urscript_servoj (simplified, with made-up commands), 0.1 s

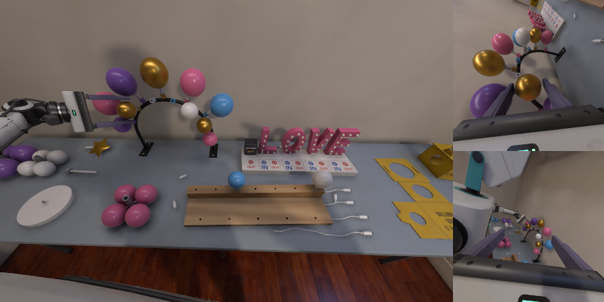R joints 7 41 64 142 -43 85 -20, 241 -210 511, 40 92 -7, 90 -37 25, 128. L joints 53 67 -46 50 -33 68 -155, 612 473 294, 67 -68 -28, -43 -5 -90, 78. Torso joints 388. Base. Head 9 45. Camera 150 13 599, 70 11 -71, 16 -99 0
right: servoj([0.1213, 0.7205, 1.1138, 2.4813, -0.7567, 1.4802, -0.3485])
right: rq_move(0)
left: servoj([0.9252, 1.1627, -0.8006, 0.8726, -0.5816, 1.1817, -2.7115])
left: rq_move(100)
set_torso([0.388])
set_base([0.000, 0.000, 0.0000])
set_head([0.1567, 0.7870])

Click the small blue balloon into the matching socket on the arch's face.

right: servoj([0.1209, 0.7195, 1.1143, 2.4816, -0.7566, 1.4809, -0.3488])
left: servoj([0.9044, 1.2074, -0.7833, 0.8710, -0.5586, 1.2219, -2.7194])
set_base([0.000, 0.000, 0.0001])
